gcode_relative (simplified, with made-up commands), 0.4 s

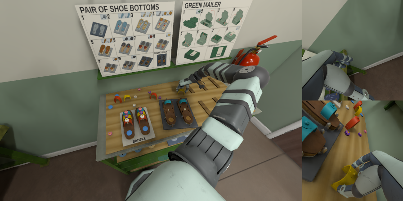R 375 -588 924, 1 1 -100, 80 60 1, 28, tips 12 10 104, 13 65 105, 5 36 55, -8 34 50. L 448 356 1106, 0 0 -100, -100 0 0, 81, tips 13 10 103, 18 -89 104, 3 -89 105, -11 -90 102. Base. Head -41 49. Camera 111 -54 1454, 49 -43 -76, -66 -75 0

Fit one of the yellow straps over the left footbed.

T1 G91 G1 X-4.1 Y21.1 Z41.5 A-0.2 B-0.2 C1.9 S13.0
T1 M100 (middle) 0.0 1.0 -1.9
T1 M100 (ring) 0.0 1.0 -3.0
